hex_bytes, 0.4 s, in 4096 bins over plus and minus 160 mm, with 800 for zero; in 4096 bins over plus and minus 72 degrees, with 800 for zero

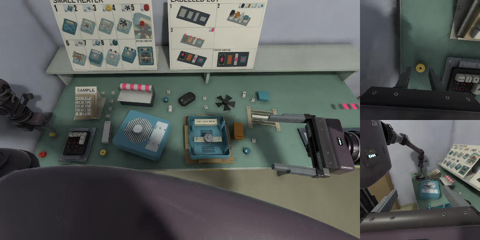R 224 340 142, -96 21 19, 19 -5 98, 110. L -617 654 325, 0 100 0, 100 0 1, 42. Base. Camera 703, 0 86 50, 100 0 0

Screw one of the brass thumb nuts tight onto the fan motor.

8008008008008008000007EF81296C7FE7FF7F29DC800800800
